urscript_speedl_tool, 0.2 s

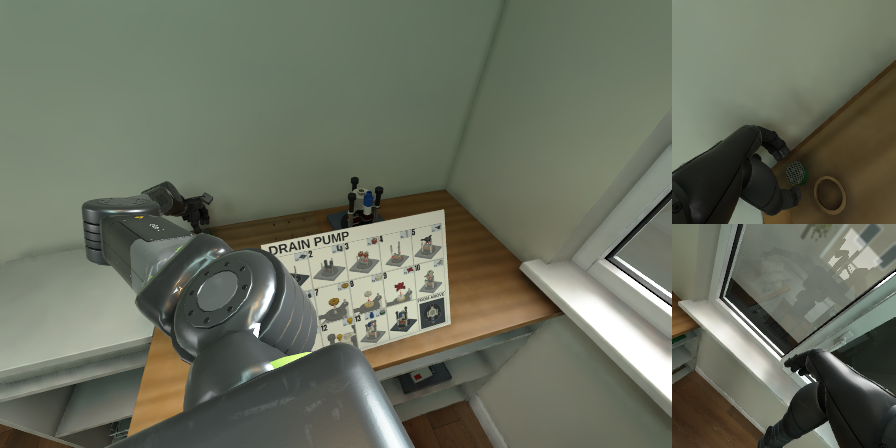R 499 175 -88, 0 100 0, 91 0 42, 96, tips 15 -12 123, 21 106 124, 4 106 125, -13 107 122, -28 104 102. L -453 596 674, 0 100 0, 15 0 -99, 47, tips 15 -16 125, 23 -77 126, 6 -78 126, -10 -40 66, -22 -39 59. Base. Head 65 41. Camera 1484, 0 65 76, 100 0 0

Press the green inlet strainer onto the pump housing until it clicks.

speedl(in_tool([0.001, 0.003, 0.001, 0.00, 0.00, 0.00]), a=5) # right
rq_move(0) # right
set_thumb([0.000, 0.000, 0.000]) # right
set_index([0.000, 0.000, 0.000]) # right
set_middle([0.000, 0.000, 0.000]) # right
set_ring([0.000, 0.000, 0.000]) # right
set_little([0.000, 0.000, 0.000]) # right
speedl(in_tool([0.004, -0.003, 0.056, 0.00, 0.00, 0.00]), a=5) # left
rq_move(126) # left
set_thumb([0.000, 0.000, 0.000]) # left
set_index([0.000, 0.000, 0.000]) # left
set_middle([0.000, 0.000, 0.000]) # left
set_ring([0.000, 0.000, 0.000]) # left
set_little([0.000, 0.000, 0.000]) # left
set_base([0.000, 0.000, 0.00])
set_head([0.00, 0.00])
